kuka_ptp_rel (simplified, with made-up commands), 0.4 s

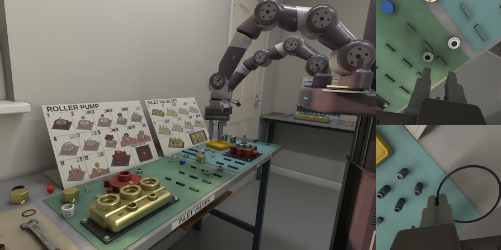R joints 22 52 46 41 0 39 -59, 515 -370 103, 3 -1 -100, 61 -79 3, 4. L joints 0 46 23 86 0 26 -74, 485 186 152, 0 0 -100, -96 -28 0, 24. Torso joints 889. Base. Camera 364 1067 378, 25 -95 -20, -96 -27 5

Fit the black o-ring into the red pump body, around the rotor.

R: PTP_REL {A1 -7.81, A2 -20.01, A3 12.65, A4 16.18, A5 -0.75, A6 -9.50, A7 8.49}
R: GRIP(0.5)
L: PTP_REL {A1 -0.02, A2 0.07, A3 -0.05, A4 -0.06, A5 -0.02, A6 0.06, A7 0.04}
